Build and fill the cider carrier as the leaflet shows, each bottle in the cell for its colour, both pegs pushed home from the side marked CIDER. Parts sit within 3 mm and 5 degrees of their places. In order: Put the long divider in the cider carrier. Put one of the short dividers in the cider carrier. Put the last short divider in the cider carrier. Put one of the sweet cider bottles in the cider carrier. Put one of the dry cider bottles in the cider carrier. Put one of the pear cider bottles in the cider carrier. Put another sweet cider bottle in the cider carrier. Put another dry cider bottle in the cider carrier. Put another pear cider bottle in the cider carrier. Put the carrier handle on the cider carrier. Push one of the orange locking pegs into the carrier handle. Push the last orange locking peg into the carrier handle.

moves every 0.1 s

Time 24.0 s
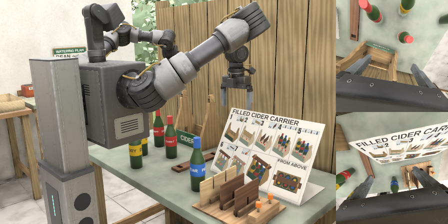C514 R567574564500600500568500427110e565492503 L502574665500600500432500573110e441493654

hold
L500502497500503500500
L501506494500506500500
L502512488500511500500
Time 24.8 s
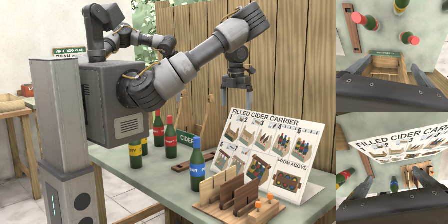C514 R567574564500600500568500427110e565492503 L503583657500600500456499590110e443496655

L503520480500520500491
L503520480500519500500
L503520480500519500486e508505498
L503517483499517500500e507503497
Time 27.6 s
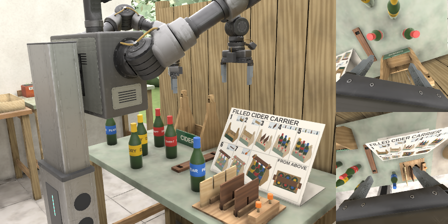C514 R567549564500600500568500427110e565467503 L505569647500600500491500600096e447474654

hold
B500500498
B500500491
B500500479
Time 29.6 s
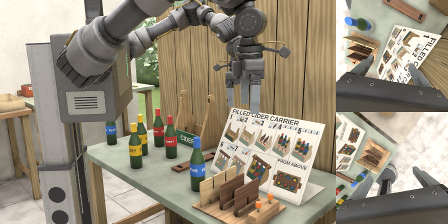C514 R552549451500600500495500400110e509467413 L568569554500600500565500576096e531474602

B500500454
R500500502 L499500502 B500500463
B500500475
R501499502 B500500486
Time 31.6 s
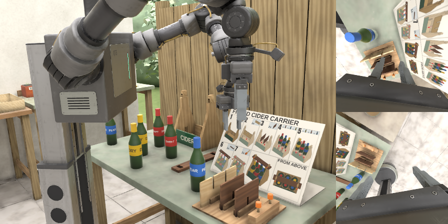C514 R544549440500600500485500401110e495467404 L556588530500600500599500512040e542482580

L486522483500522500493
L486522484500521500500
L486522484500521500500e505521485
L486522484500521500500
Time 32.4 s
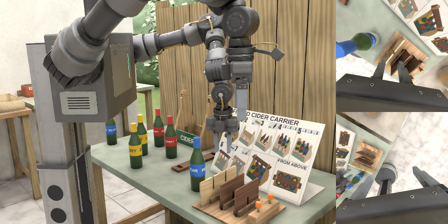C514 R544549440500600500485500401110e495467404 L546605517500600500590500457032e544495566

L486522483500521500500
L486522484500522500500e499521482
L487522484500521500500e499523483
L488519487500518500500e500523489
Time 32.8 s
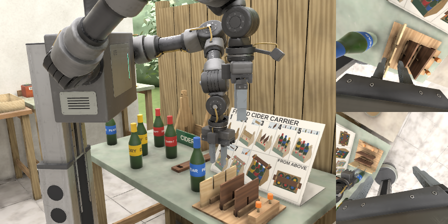C514 R544549440500600500485500401110e495467404 L540614511500600500574501433032e543503558

L491514490499514500500e500521493
L495508494e501514499
L498503497500503500500e501507500
Le500502499
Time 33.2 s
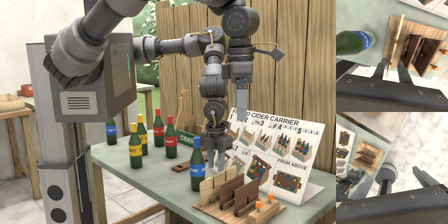C514 R544549440500600500485500401110e495467404 L538617509500600500568501426032e543508557

hold
hold
L500507500
L500515500500500499500
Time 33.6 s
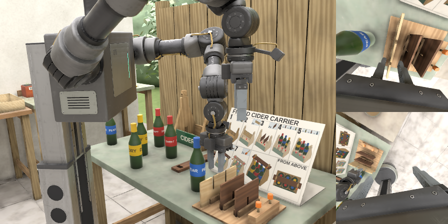C514 R544549440500600500485500401110e495467404 L538618509500600500568501426032e543509556

L500522500
Re499500500 L500523500e500523500
L500523500e501528503
L499520501e501527506
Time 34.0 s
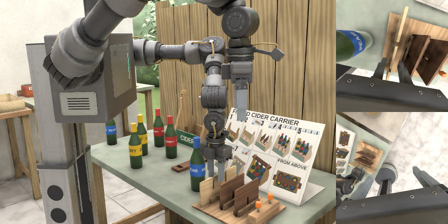C514 R544549440500600500485500401110e495467404 L538627509500600500567500426032e543517556

L500512501e501519505
L500504500e500507503
hold
L500499500500500500468
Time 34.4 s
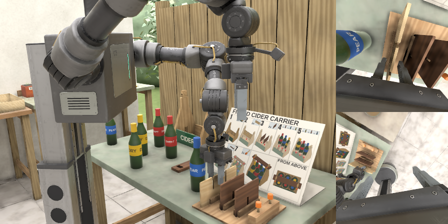C514 R544549440500600500485500401110e495467405 L538629509500600500567500426032e543522557

L500500500
hold
hold
hold
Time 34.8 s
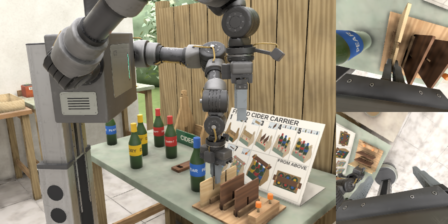C514 R544549440500600500485500401110e495467404 L538629509500600500567500426006e543522557

hold
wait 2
L500490500
L501479502
L507469508499505500500
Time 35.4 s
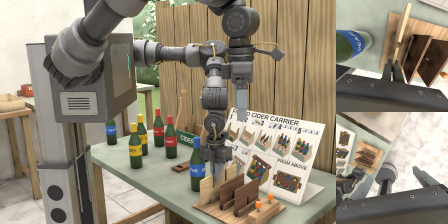C514 R544549440500600500485500401110e495467404 L538626509500600500568500426006e544520558

L513465516500510500500
L521462524500516500500
L525461529500519500500e504461530
L526462533500521500500e502460533
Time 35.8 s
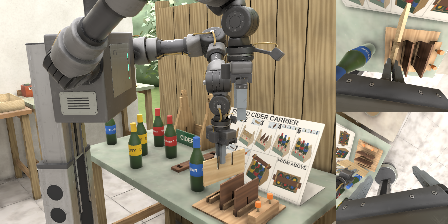C514 R544549440500600500485500401110e495467404 L546612517501600500553500415005e546507567

L524463534500521500500e499461531
L520465536500522500500
L516466537500521500500
L508472540500521500500
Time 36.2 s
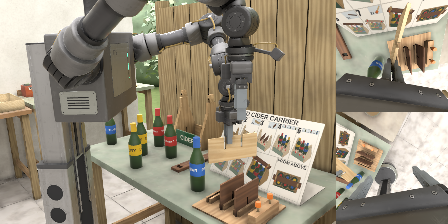C514 R544549440500600500485500401110e495467404 L553600528501600499530499405005e546493580

L500476543501521500500
L489483547501522500500
L481487551500521500500
L475491555500521500500e489496558
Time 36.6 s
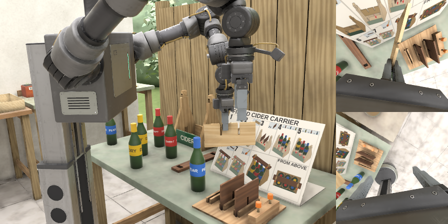C514 R544549440500600500485500401110e495467404 L553592545501600500502500400005e543485597

L473493556500520501500e487501560
L472496556500520501500e484508562
L472498556500520500500e480508560
L471499556501519500500e477514562
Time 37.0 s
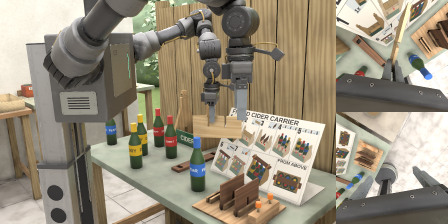C514 R544549440500600500485500401110e495467404 L542589569500600499472499404005e538487621

L472499556501519500500e472516562
L472501556501519501500e467516560
L473503557500519500500e460514558
L476505558500518500500e454514557
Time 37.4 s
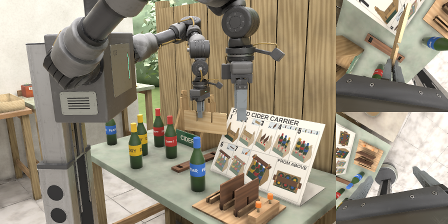C514 R544549440500600500485500401110e495467404 L532589591500600499448500414005e526492645

L479507558500517500500e449517555
L483510559501517500500
L487513560501518500500
L492515559500518500500
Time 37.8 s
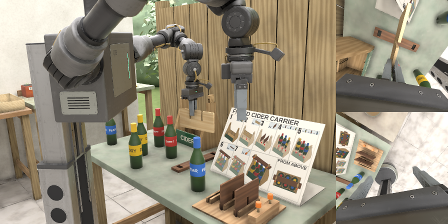C514 R544549440500600500485500401110e495467404 L526593614500600499430500428005e506501666

L495517560500518500500
L498517560500518500500
L499517561501519500500
L500515560501519499500
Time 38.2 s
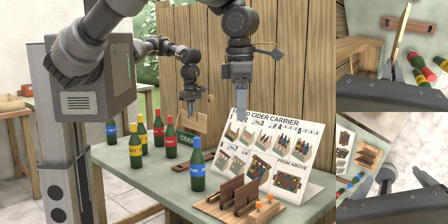C514 R544549440500600500485500401110e495467404 L525599634499600498417499445005e485512678

L501512560501519499500
L503509560501518499500
L506507558501517500500
L511505552501516499500
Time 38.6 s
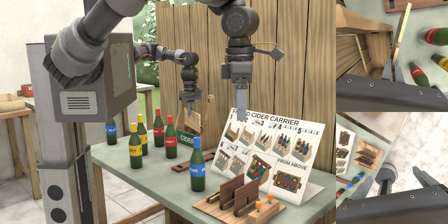C514 R544549440500600500485500401110e495467404 L526604659499600499405499469005e473519681

L516503544501514499500
L522502535501513499500
L524501527501510500500
L517500515501506500500
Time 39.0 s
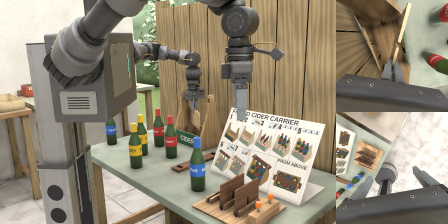C514 R544549440500600500485500401110e495467404 L532605673500600499401499484005e477517680

L508500506
hold
hold
hold
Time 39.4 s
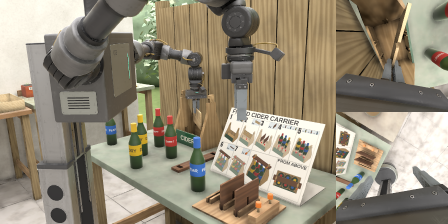C514 R544549440500600500485500401110e495467404 L535605675500600500401499488005e479516680

hold
hold
L501499499
L501499499
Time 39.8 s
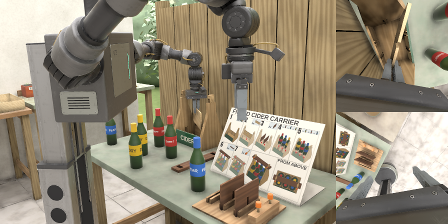C514 R544549440500600500485500401110e495467404 L535606675500600500401499488005e479516680

hold
hold
hold
L499500500500496500500
L498500499500492500500
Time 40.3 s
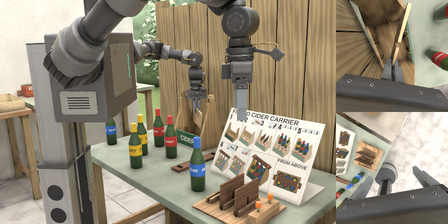C514 R544549440500600500485500401110e495467404 L535605675500600500401500486005e479516679

L497500499500486500500
L497500498500482500500
L497501498500480500500
L497501498500480500500
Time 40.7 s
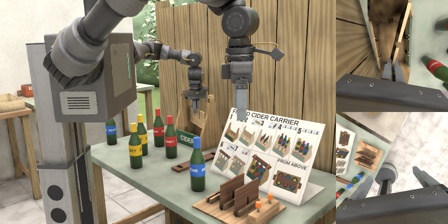C514 R544549440500600500485500401110e495467404 L534606675500600500406500465005e478517680

L497501499500480499500
L497501499500482499500
L497503499500486500500
L498505499500491500500
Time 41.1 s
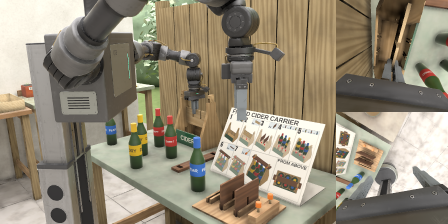C514 R544549440500600500485500401110e495467404 L533606674500600500417500444005e476517680

L499508499500495500500
L500511500
L500512500
L500513500
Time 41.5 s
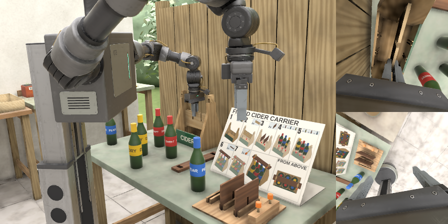C514 R544549440500600500485500401110e495467404 L533610674500600500420500441005e477517680

L500517500
L500522500
L499527500
L500528500e510506496
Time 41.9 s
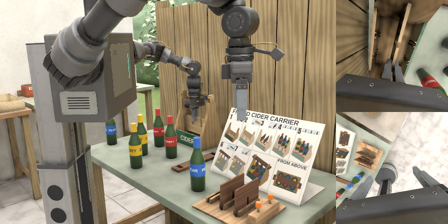C514 R544549440500600500485500401110e495467404 L533619674500600500420500441005e481518679

L500527500e511508496
L500524500e508508496
L500518499
L500512500
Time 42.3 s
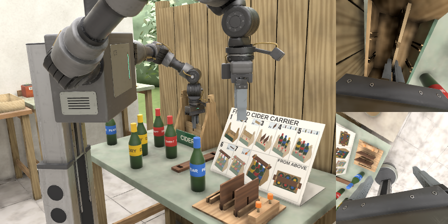C514 R544549440500600500485500401110e495467404 L533628674500600500419500441005e485521678

L500506500
hold
hold
hold
